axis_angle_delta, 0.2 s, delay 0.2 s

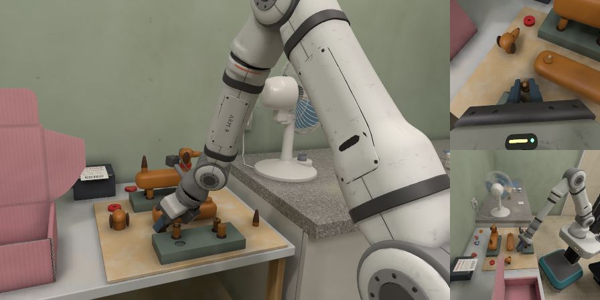R 631 -59 39, 62 13 -78, 21 -98 0, 18. Camera -6 389 445, 67 -69 -26, -70 -71 5

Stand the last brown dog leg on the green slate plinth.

position: 0.0 0.0 1.5; gripper: 0.0
